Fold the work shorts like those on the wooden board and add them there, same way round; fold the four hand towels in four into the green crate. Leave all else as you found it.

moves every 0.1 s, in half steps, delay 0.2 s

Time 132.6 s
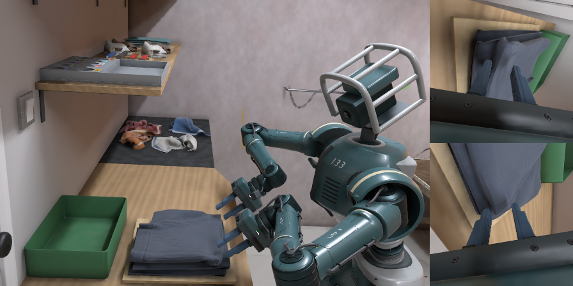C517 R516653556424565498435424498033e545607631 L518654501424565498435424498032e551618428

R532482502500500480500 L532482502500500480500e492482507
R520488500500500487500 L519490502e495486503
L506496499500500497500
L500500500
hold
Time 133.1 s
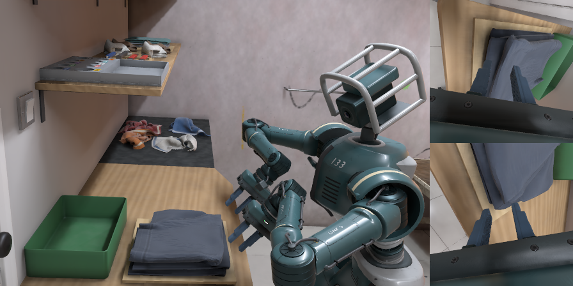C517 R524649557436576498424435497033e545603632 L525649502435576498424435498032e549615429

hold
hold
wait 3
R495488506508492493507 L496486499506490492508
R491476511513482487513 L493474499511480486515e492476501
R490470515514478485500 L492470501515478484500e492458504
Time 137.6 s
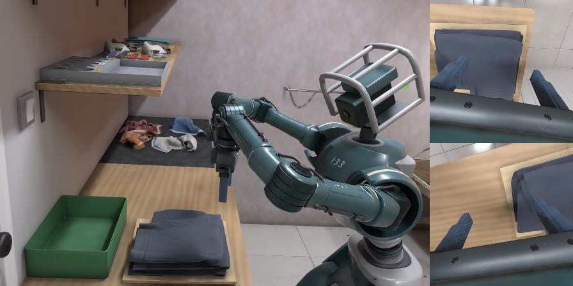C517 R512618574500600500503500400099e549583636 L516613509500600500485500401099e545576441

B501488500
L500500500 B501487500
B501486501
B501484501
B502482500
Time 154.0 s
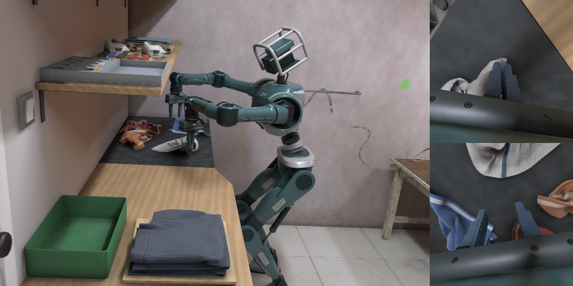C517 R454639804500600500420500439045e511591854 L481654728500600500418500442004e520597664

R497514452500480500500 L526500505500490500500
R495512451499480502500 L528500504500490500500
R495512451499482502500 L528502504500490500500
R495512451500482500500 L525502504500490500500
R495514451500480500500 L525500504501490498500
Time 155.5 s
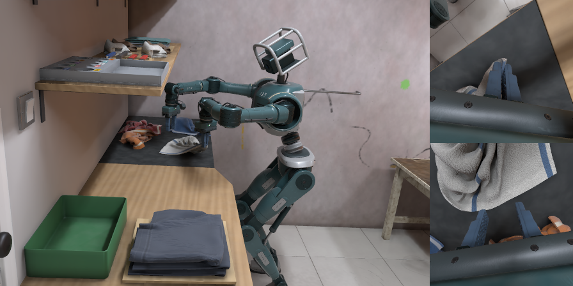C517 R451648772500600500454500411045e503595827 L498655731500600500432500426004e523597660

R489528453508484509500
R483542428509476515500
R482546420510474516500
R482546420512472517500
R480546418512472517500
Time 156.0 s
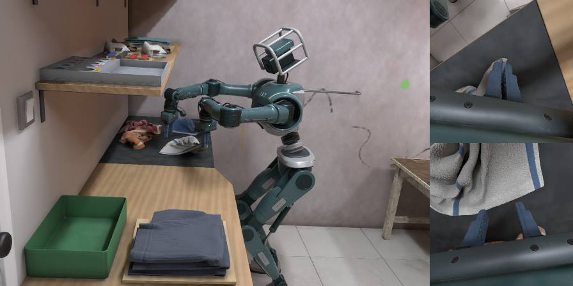C517 R448654761493600505466502406045e502597817 L498655731500600500433500426004e523597660

R483536434509478515500
R492518465
hold
hold
hold
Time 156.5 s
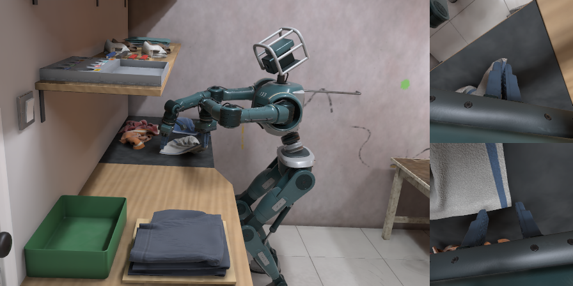C517 R444663746481598510482507402045e507603795 L498655731500600500433500426004e523597660

R500522497
R500542500
R500540500
R500524500
R501516498
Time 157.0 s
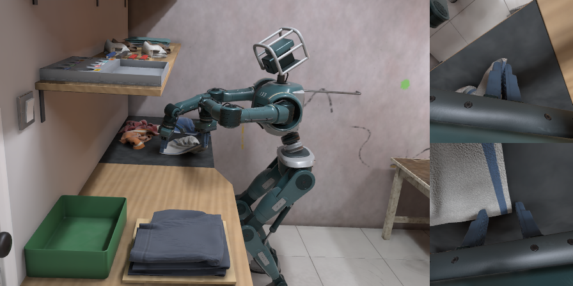C517 R444669746481598510482507402045e507605794 L498655731500600500433500426004e523597660

R500514500
R500510500
hold
R500510500501498498492
hold
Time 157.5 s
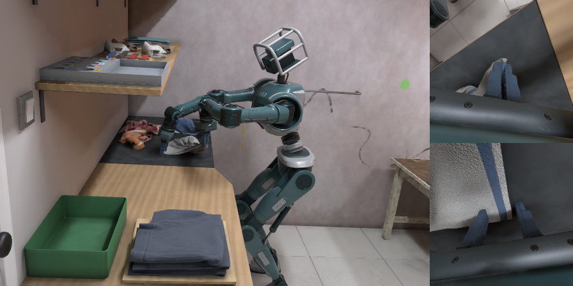C517 R444671746480598510482507402045e507607793 L498655731500600500433500426004e523597660

hold
hold
R502510504500502500490
hold
R500510500500500500500
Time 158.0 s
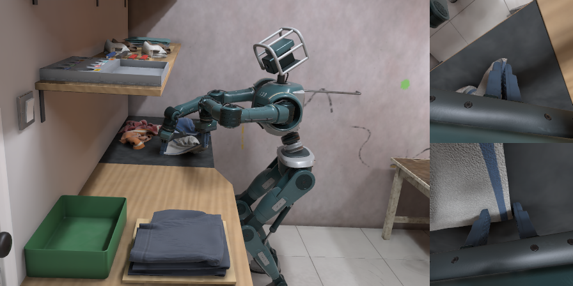C517 R444671746481598510483507402034e508607793 L498655731500600500433500426004e523597660

hold
hold
hold
R498502499500500500500
hold
hold
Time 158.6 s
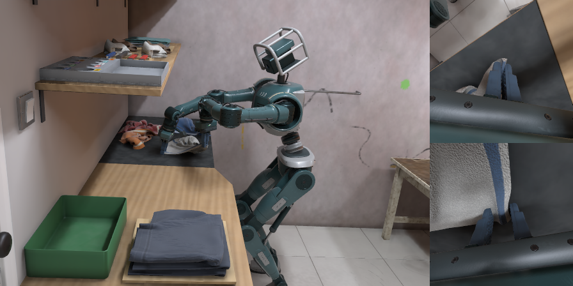C517 R444671746480597511482507402028e507607793 L498655731500600500433500426004e523597660

R500502500
hold
R500502500500500500490
R500504500500500500490
R498508499
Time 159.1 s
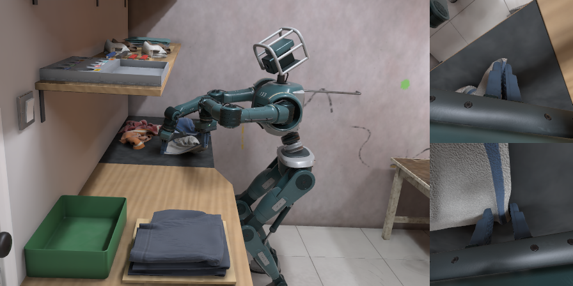C517 R444671746480597511482507402028e507607793 L498655731500600500433500426004e523597660

R500510497498500499492
hold
hold
hold
R501510493497500500494
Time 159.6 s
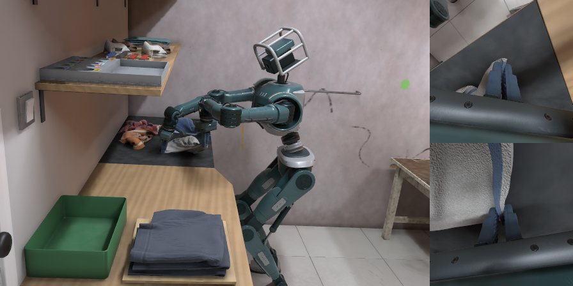C517 R444671747481597512482508402012e508607793 L498655731500600500433500426004e523597660

R501510493497500500494
hold
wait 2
R501510493497498500490
hold
hold
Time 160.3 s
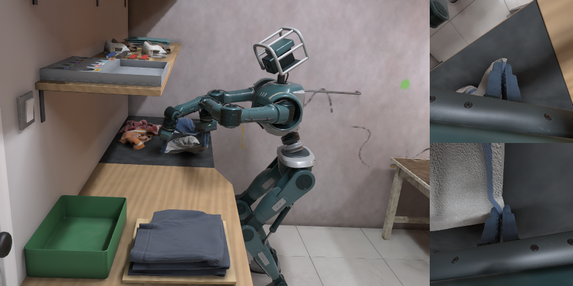C517 R444671747481597512482508402006e508607793 L498655731500600500433500426004e523597660

hold
hold
R503498500494504498500 L497496498
R506484502491506498500 L494492498
R505472507488508499500 L492490497
R507466508488508499500 L495490496
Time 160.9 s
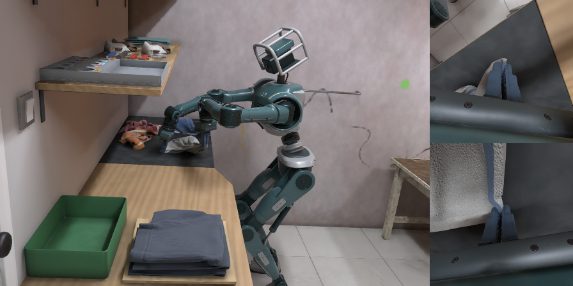C517 R445670747481598510481506402005e507607794 L498654731500600500433500426004e523597660

R505466509491508498500 L495490496
R505466509491508498500 L494490498
R505466509490508500500 L494490498
R508466509491510498500 L495488496500500500500
R514458518492518497500 L498476493500506500500
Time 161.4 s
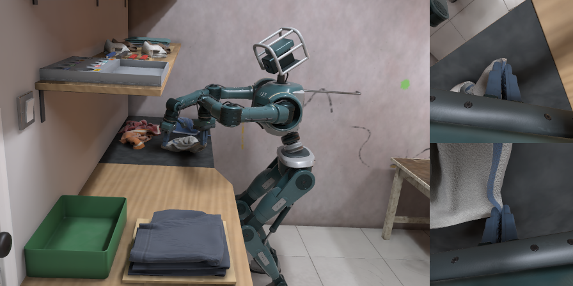C517 R446661749482598502474497404004e504602805 L496651730500600500433500426004e523596660

R522450530494528495500 L499464492500512500500
R527446537497532495500 L499460492500514500500
R527446537497532495500 L499460492500516500500
R527446537497532495500 L500460490500516500500
R527446537495534493500 L502460491500516500500
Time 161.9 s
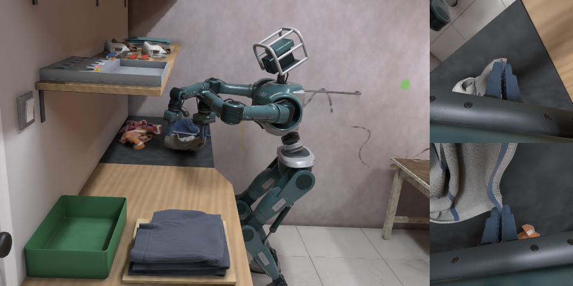C517 R452649756485599500454493412004e502595817 L496643728500600500426500432004e524593659

R527446537497532495500 L502460491498516499500
R527446537497532495500 L500458490498516499500
R528448535497532495500 L499458492500516500500
R530448533497532495500 L502460491500516500500e508478496
R540452526497532495500 L503460490499520502500
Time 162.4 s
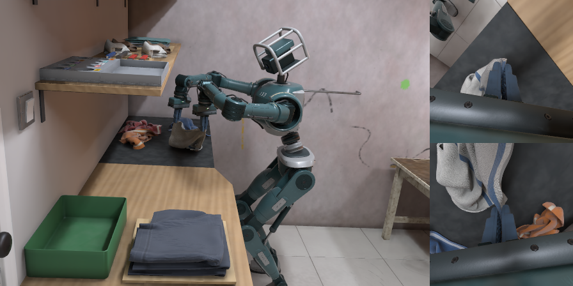C517 R459634766489599499429492430004e504588829 L496632725500600500417500444004e526588658

R555456520497532498500 L504460488499524504500
R560458517498532499500 L505460491499526504500
R560460517498534499500 L506460489498526503500
R560460517497534498500 L504460488498526503500
R560460517497532498500 L504460488499526504500
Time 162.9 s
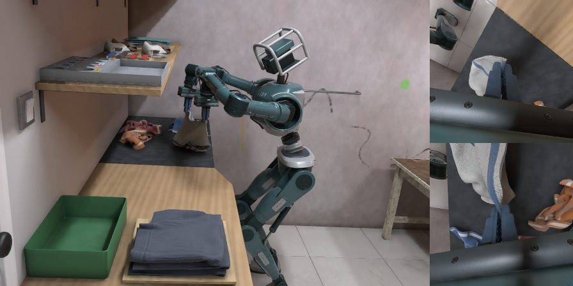C517 R473621772491600499411491455004e507581839 L497621723497600499407497463004e528584656

R560460517498532499500 L505458491499526504500e515472494
R560460517498532499500 L505458491499526504500e519462495
R560458517497532498500 L505458491498526506500e518470494
R559462516496530499500 L509462489498524506500e519474492
R558476510498520499500 L529478495499514502500e524474489
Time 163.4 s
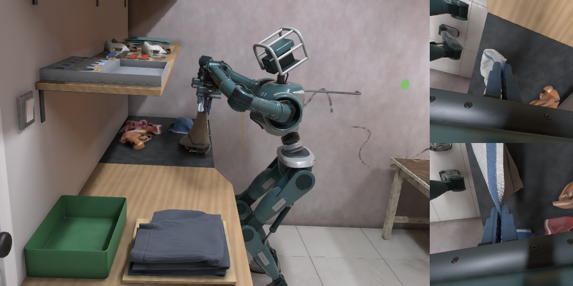C517 R489610777491600500402491484004e511575847 L498609720493600500401493486004e532577655

R559492506 L550492501500506500500e524482486
R560500504 L559500503e521492486
R560500504500500500500 L560500504
R559500503e511484509 L560500504
R559500503 L559500503
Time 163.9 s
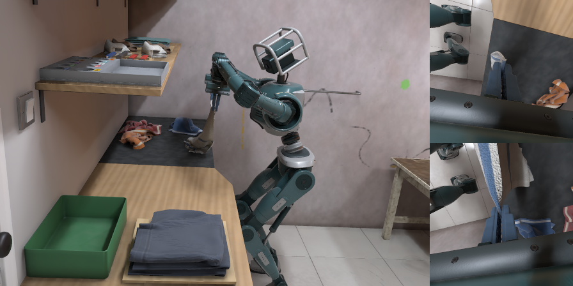C517 R506606779491600499401491495004e515570852 L509606719491600499401491495004e538572652

R560500504 L559500503
R556500503 L555500505
R534500502 L534500502
L512500501
L500500500
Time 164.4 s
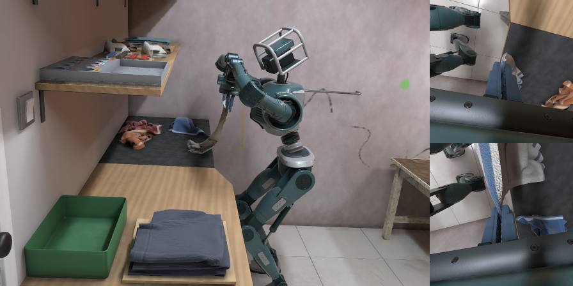C517 R521606780491600499401491495004e518567853 L524606720491600499401491495004e542570649

hold
hold
hold
hold
hold
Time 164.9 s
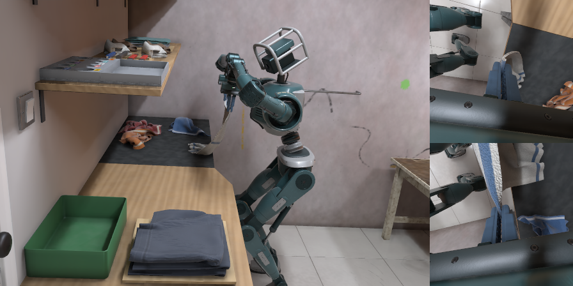C517 R522606780491600499401491495004e518566853 L525606720491600499400491495004e542570649

hold
hold
hold
hold
R497466500499502504500 L497464500499500504500
R496430499499502507500e519464495 L496430499499500507500
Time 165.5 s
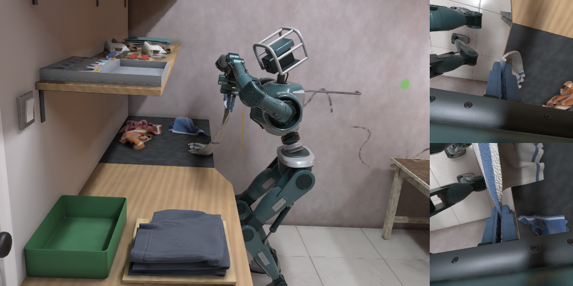C517 R522606780491600499401491495004e518566853 L525606720491600499400491495004e542570649

R497416500501500508500e534444496 L497416500500500510500e513462513
R496418502500500510500e540442498 L496418499500500510500e523454513
R494420501500500510500e544442499 L496418499500502510500e533446513
R494420501500500510500e551442497 L496418499500500510500e539444515
R494418501500502510500e558442494 L496418499500500510500e542444518
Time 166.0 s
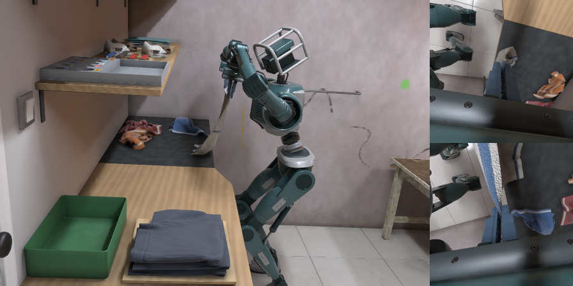C517 R521587780484599499401484495004e524556852 L524587720484599499401484495004e545562651

R494418501500502510500e557446492 L496418499500500510500e534452522
R494418501500500510500e544458486 L494418498500500510500e520462523
R494424501500500510500 L494426498498500509500e511470524
R496454499 L496454499498500506500
hold
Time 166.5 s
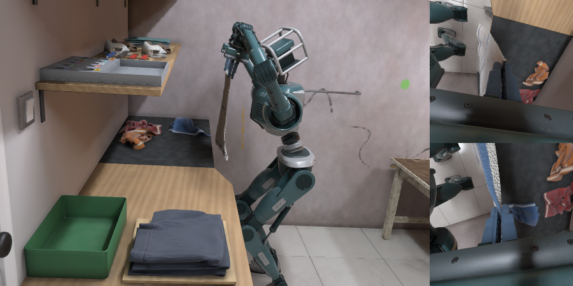C517 R520565780476597499403476496004e538542850 L523564720476597499403476495004e554549656

R500500500
hold
hold
hold
L500500500
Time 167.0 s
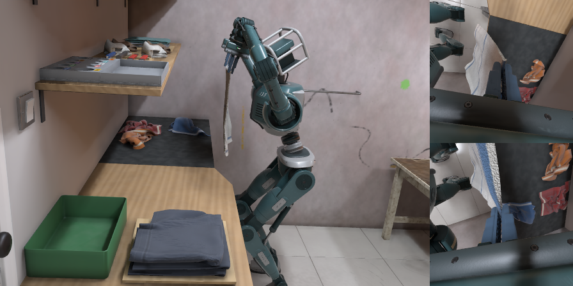C517 R519561780474597499403474496004e540540848 L522560720475597498403475496004e555547659

hold
hold
hold
hold
hold
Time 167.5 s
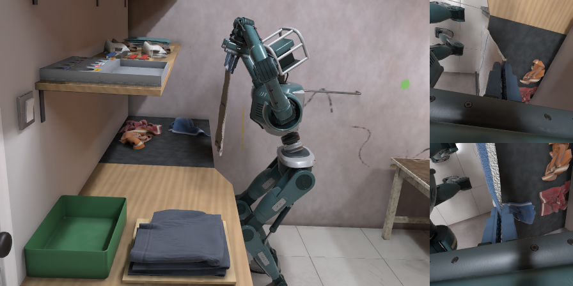C517 R519561780474597499403474496004e540540848 L522561720475597498403475496004e555547659

hold
hold
hold
hold
hold
